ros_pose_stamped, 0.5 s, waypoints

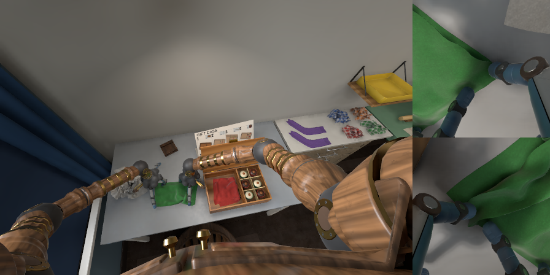R 491 31 20, 1 10 -100, 13 99 10, 20, tips 0 -23 175, 142 0 160, 0 16 173, -141 0 162. L 520 241 22, -2 -10 -100, 13 99 -10, 36, tips 0 27 179, 146 0 158, 0 -28 179, -146 0 157. Base. Camera 107 -12 1125, 55 -11 -83, -19 -98 0
right_pose: {position: {x: 0.4906, y: 0.0305, z: 0.0198}, orientation: {x: 0.067, y: 0.997, z: 0.050, w: 0.002}}
right_gripper: {position: 0.0196}
right_thumb: {thumb_x: 0.0000, thumb_y: -0.0233, thumb_z: 0.1753}
right_index: {index_x: 0.1419, index_y: 0.0000, index_z: 0.1604}
right_middle: {middle_x: 0.0003, middle_y: 0.0159, middle_z: 0.1733}
right_ring: {ring_x: -0.1415, ring_y: 0.0000, ring_z: 0.1616}
left_pose: {position: {x: 0.5198, y: 0.2414, z: 0.0222}, orientation: {x: -0.068, y: -0.997, z: 0.048, w: 0.005}}
left_gripper: {position: 0.0356}
left_thumb: {thumb_x: 0.0000, thumb_y: 0.0272, thumb_z: 0.1793}
left_index: {index_x: 0.1458, index_y: 0.0000, index_z: 0.1577}
left_middle: {middle_x: 0.0001, middle_y: -0.0280, middle_z: 0.1790}
left_ring: {ring_x: -0.1458, ring_y: -0.0001, ring_z: 0.1572}
base: {forward: 0.0000, left: 0.0000, turn_left: 0.000}

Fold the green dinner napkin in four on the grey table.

right_pose: {position: {x: 0.4909, y: 0.0325, z: 0.0198}, orientation: {x: 0.067, y: 0.997, z: 0.046, w: 0.001}}
right_gripper: {position: 0.0359}
right_thumb: {thumb_x: 0.0000, thumb_y: -0.0285, thumb_z: 0.1789}
right_index: {index_x: 0.1447, index_y: 0.0000, index_z: 0.1584}
right_middle: {middle_x: 0.0003, middle_y: 0.0275, middle_z: 0.1791}
right_ring: {ring_x: -0.1462, ring_y: 0.0000, ring_z: 0.1576}
left_pose: {position: {x: 0.5196, y: 0.2421, z: 0.0203}, orientation: {x: -0.068, y: -0.996, z: 0.050, w: 0.006}}
left_gripper: {position: 0.0388}
left_thumb: {thumb_x: 0.0000, thumb_y: 0.0302, thumb_z: 0.1793}
left_index: {index_x: 0.1462, index_y: 0.0000, index_z: 0.1579}
left_middle: {middle_x: 0.0003, middle_y: -0.0290, middle_z: 0.1792}
left_ring: {ring_x: -0.1452, ring_y: -0.0001, ring_z: 0.1579}
base: {forward: 0.0001, left: -0.0001, turn_left: 0.000}
